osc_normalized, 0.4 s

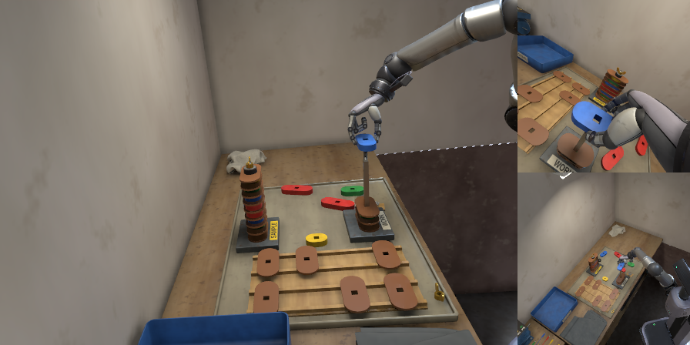R 371 -428 256, 28 29 -91, 72 -70 1, 24, tips 12 14 104, 12 64 105, 5 38 52, -8 36 47. Base. Camera 1226 199 622, -58 -72 -38, -74 66 -11

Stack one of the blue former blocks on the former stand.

[-0.002, 0.001, -0.111, 0.021, 0.000, -0.015, 0.78, 0.000, 0.000, 0.000, 0.000, 0.000, 0.000, 0.000, 0.000, 0.000, 0.000, 0.000, 0.000, 0.000, 0.000, 0.000]
